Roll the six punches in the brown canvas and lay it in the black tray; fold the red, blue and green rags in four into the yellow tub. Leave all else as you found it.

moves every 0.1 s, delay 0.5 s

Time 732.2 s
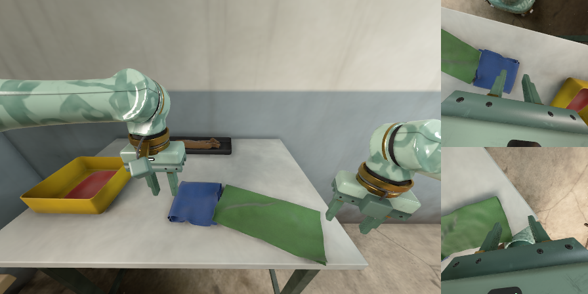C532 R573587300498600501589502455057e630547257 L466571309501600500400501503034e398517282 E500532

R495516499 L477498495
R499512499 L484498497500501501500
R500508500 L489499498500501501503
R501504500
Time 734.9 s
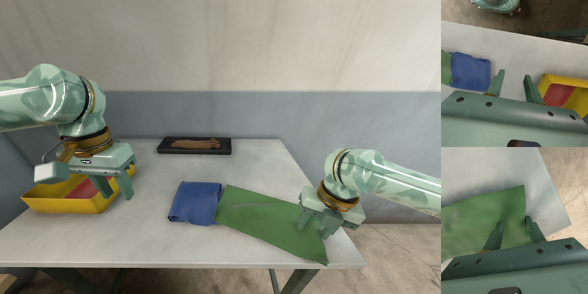C532 R560601303496600501592504460047e624556266 L442569306500600500400500509041e380522268 E500532

R496502502501500501495
R496501502501500502500
R496501501501500502495
R497502501501500502500
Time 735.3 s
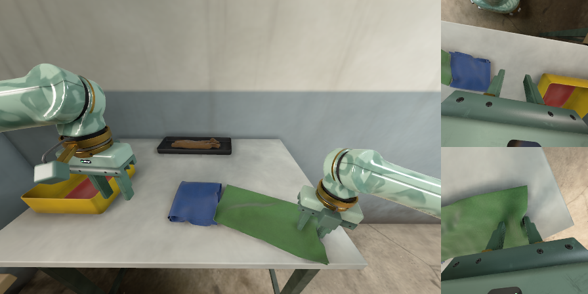C532 R559601304495600502592505461040e623557266 L442569306500600500400500509041e380522268 E500532

R497501501501500502496
R496501502501500502500
R496501502501500502495
R496501502501500503500
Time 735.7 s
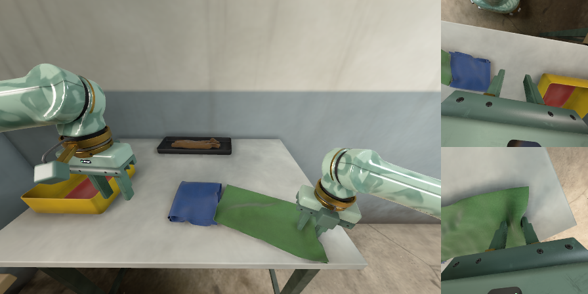C532 R558601304494600502592506461031e623557266 L442569306500600500400500509041e380522268 E500532

R497501502502500503495
R497501502502500503500
R497501501502500503496
R496502501502500503500
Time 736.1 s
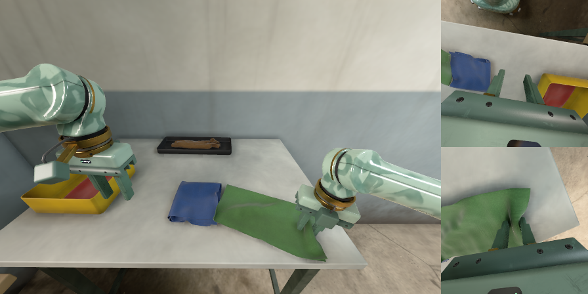C532 R557601304493600503592508461024e623557266 L442569306500600500400500509041e380522268 E500532

R496502501502500504496
R496501502502500506500
R496501502502500505497
R496501502502500503500
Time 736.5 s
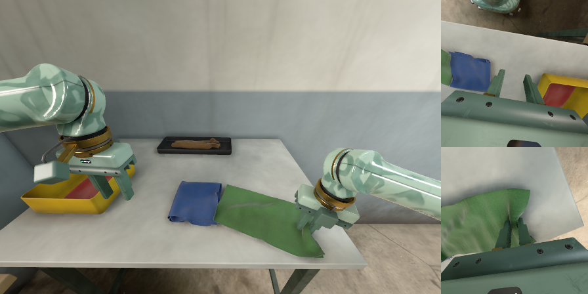C532 R556601305490599504591511461015e623558266 L442569306500600500400500509041e380522268 E500532

R497501501501500502500
R497501501
R497501501
R497501501501500501490
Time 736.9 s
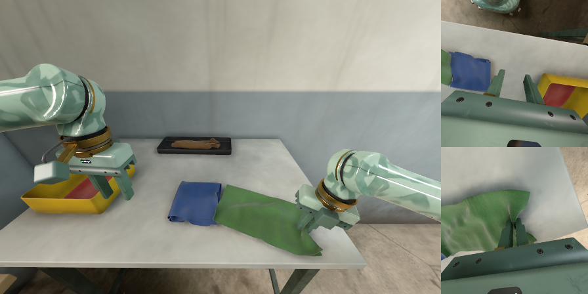C532 R556601305484599506591517461008e625559264 L442569306500600500400500509041e380522268 E500532

hold
hold
R499501500500500500500
hold
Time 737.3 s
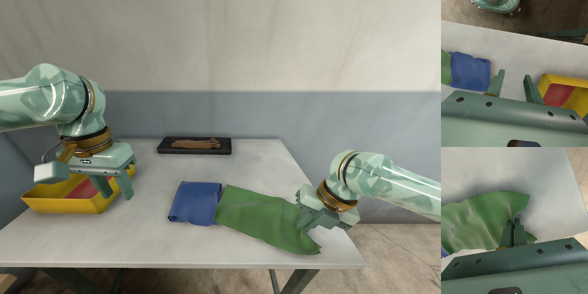C532 R555601306482598507590520461005e625559263 L442569306500600500400500509041e380522268 E500532

hold
hold
hold
R502498499500500500500
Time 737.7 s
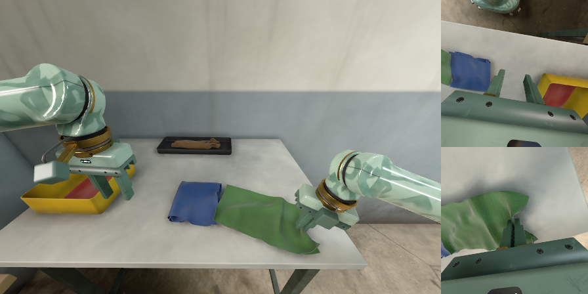C532 R554601306481598508590520462003e625560263 L442569306500600500400500509041e380522268 E500532

R505497498500500499500
R509493496499499497500
R512489495498498496500
R512485495498498494500
R508482496497499493500
R500481499497499493500
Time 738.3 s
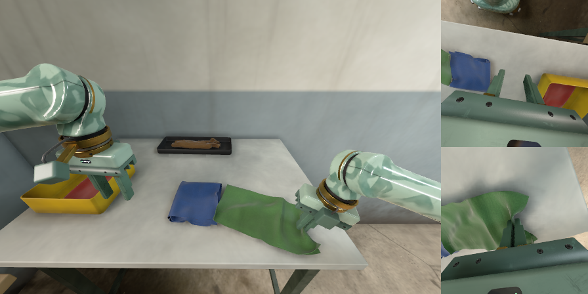C532 R555601305482598508590520462003e625559263 L442569306500600500400500509041e381522268 E500532

R493481503497500493500
R488482505497500493500
R485483505498500493500
R484484505498500494500
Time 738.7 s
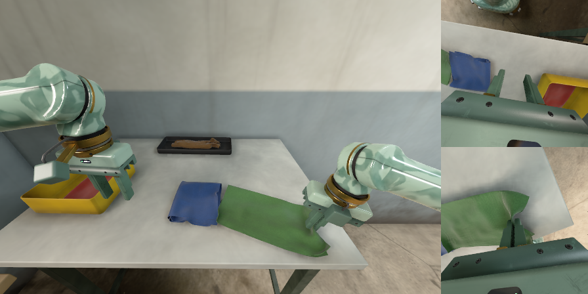C532 R559596304488599505592513463003e626556262 L442569306500600500400500509041e380522268 E500532

R483485506498500495500
R482486507498500495500
R482487507498500495500
R482489507498500495500
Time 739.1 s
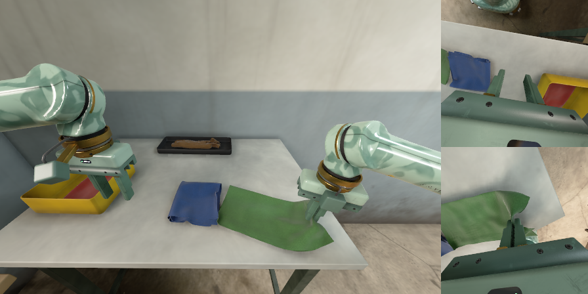C532 R556588305498600501593502463003e621549270 L442569306500600500400500509041e381522268 E500532

R481491507498500495500
R480493507498500494500
R479493507498500494500
R479494507498500494500
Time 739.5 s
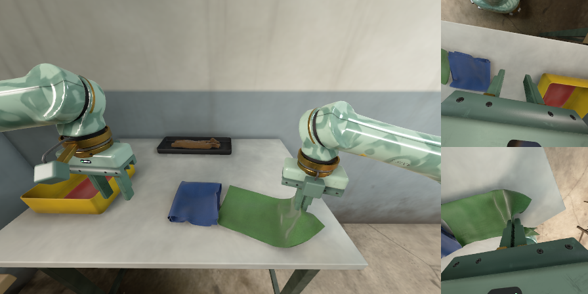C532 R549582308506600498593493463003e612542280 L442569306500600500400500509041e381522268 E500532

R480495508498500495500
R480497508498500495500
R480500507499500495500e472488508
R480504507499500495500e471489507
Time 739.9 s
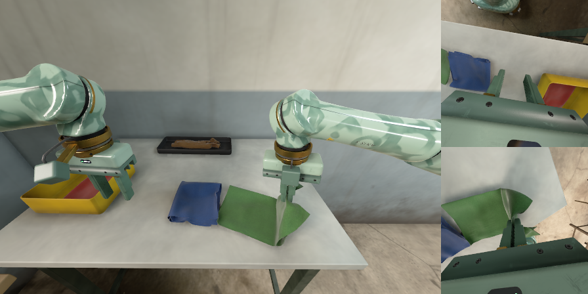C532 R540578311515599494592484463003e601534287 L442569306500600500400500509041e380522268 E500532

R481506507499500496500e471498508
R481507507498500496500e472501507
R481508507498500496500e472502506
R481509507499500496500e471505506
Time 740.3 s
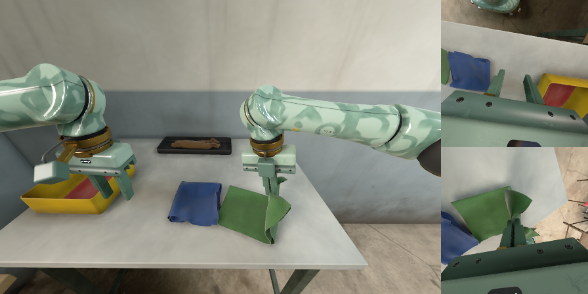C532 R531577315523597491590476464003e588529293 L442569306500600500400500509041e380522268 E500532

R482511506500499496500
R484514506500499497500
R486517506499500498500
R487518505499500498500
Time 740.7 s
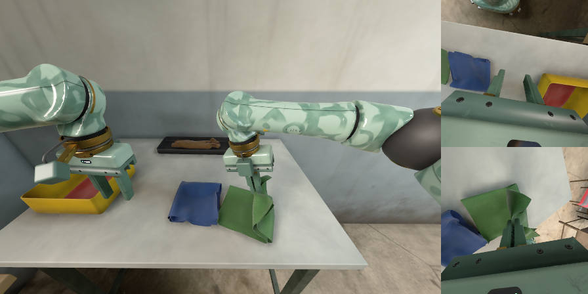C532 R523580318529595488588468465003e575527296 L442569306500600500400500509041e380522268 E500532

R487518504
R488516504
R491515503
R494511502
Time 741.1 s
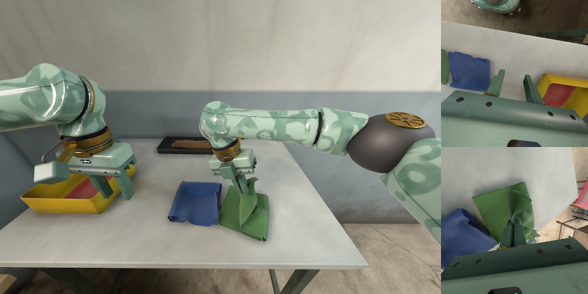C532 R515585321534593487587463466003e564530298 L442569306500600500400500509041e381522268 E500532

R496507501
R498503500500500499500
hold
hold
